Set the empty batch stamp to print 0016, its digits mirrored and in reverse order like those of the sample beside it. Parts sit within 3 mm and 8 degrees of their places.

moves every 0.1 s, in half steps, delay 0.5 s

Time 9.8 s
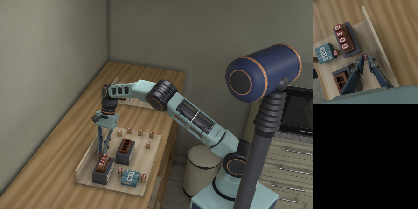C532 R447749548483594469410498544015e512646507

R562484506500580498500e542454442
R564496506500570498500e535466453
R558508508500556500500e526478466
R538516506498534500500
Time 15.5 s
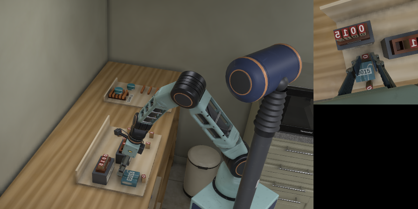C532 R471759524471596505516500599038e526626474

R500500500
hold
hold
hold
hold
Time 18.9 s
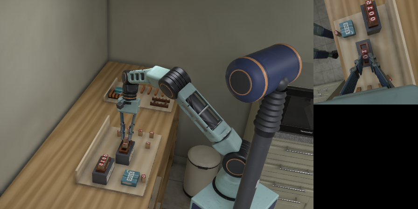C532 R472740560496596472402501518021e519640511

R500510500
R500508500
R500506500
hold
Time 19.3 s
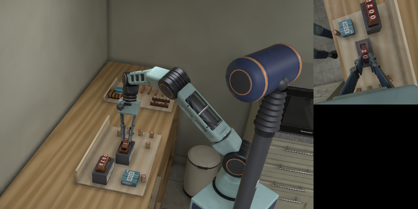C532 R472743560495596472402501518021e518641511

hold
R500502500500500500517
hold
hold
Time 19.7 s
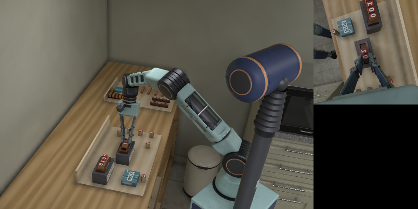C532 R473744560495596472402500518021e518642512

hold
hold
hold
R499492506500498502500
R498478516501498506500
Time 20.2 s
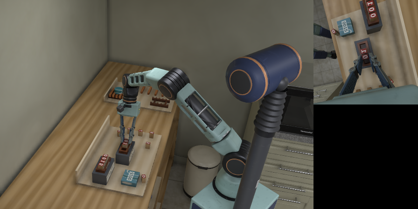C532 R473744560495596472402500518036e518642512

R494476536506494519500
R488486559517486534500
R485500569534480538500e533466495
R483512569555476534500e533454475
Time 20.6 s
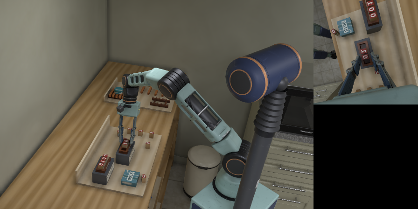C532 R472744560495596472402500518038e518642512

R480520562565476513500e527460473
R476524562568476487500e497488470
R468528561559478472500e461522470
R466530555541484468500
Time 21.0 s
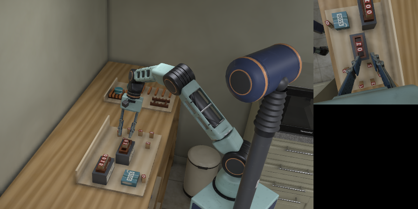C532 R470741572477596484403478507038e524636514

R477530544523490472500
R487526527512496483500
R497516512
hold
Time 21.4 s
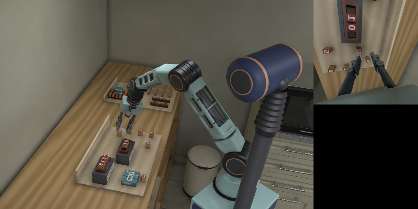C532 R464747587482595527403487477038e524634509

R500500500500498500500
R498500500
hold
R500508502
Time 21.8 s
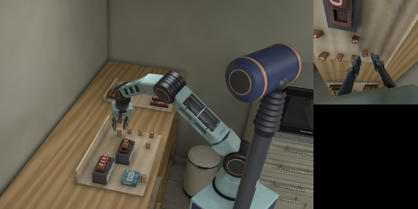C532 R462751592491594533403499474038e514644507

R500520504
R499528508
R499528508
R501522506
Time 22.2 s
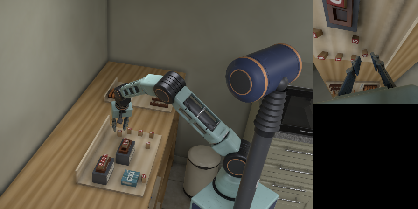C532 R462751592490594533404500473038e514644508

R502516504
R500508502
hold
hold
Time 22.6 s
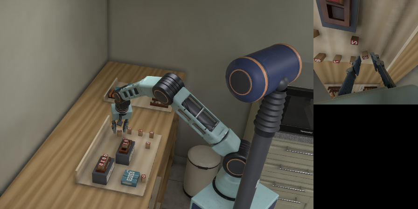C532 R461757593491594533404500474038e513647510

R500500500500500498473
hold
hold
hold
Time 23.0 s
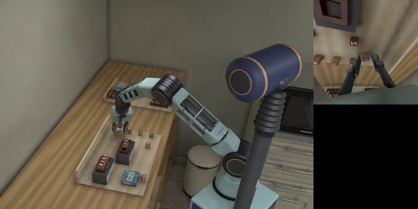C532 R461759594490594533404500474038e513648510

hold
hold
R500496496
R502480484500502500500
R503460466500506500500
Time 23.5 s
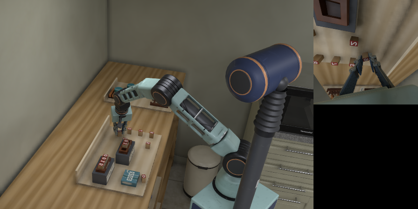C532 R461759594491594533404500474021e512648510

R508440439500514500500
R511426415500520500500
R512422403502528500500e514452401
R512426399500532498500e514462397
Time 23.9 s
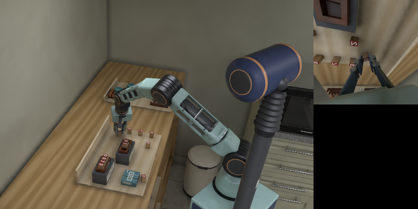C532 R462758593491594533404500474021e513647509

R513432395500534498500
R515438393500534498500
R514460401500528498500
R515484411500522498500
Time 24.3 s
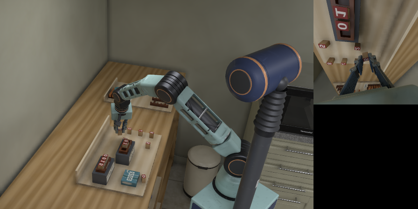C532 R464742575495594535401499488021e517635492

R514520443500516498500
R511548471500510500500e484518478
R505552492498504500500
R502534502
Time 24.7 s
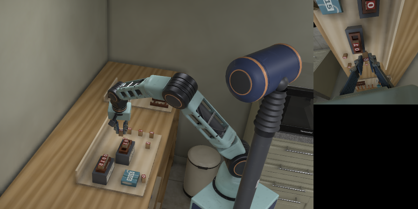C532 R467731555502594535400499509021e523628474

R502516502
hold
hold
R500498502
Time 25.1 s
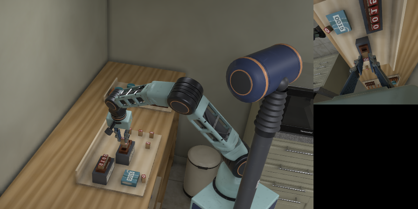C532 R470736544506594535402500519021e522630468

hold
R502502504
R502506504498500498500
R502508504
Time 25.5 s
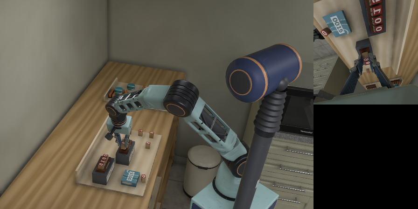C532 R470740545506594534402500519021e521631469

R500508502498500500500
R500508500
R500510500
R500510500
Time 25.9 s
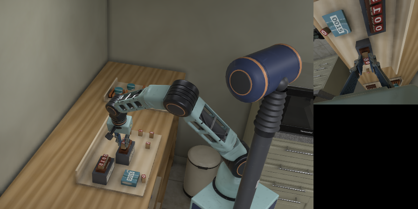C532 R470740546507594534402500519021e520631469

R500510500
R502510500
R502510500
R500508500
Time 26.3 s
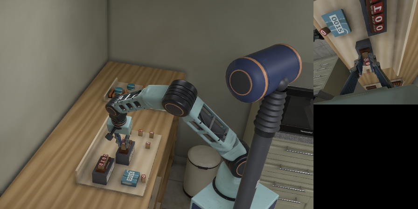C532 R470742546507594533402501519021e519632470

R500506500
hold
hold
R498500500500500500517
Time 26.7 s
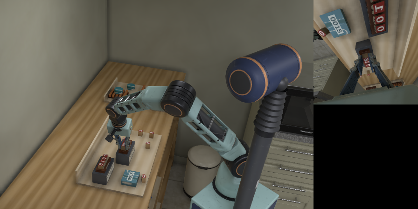C532 R470744546507594533402501519021e519633470

hold
hold
hold
R502498498
R505484490500504504500
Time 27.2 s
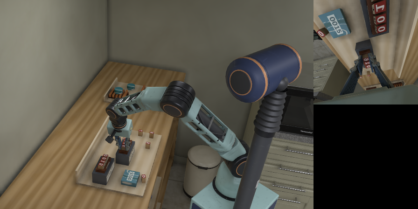C532 R470745546507594533402501519022e518633471

R508470479499510510500
R524472462498530522500e547462473
R541486448492550535500e563452470
R548500445486564543500
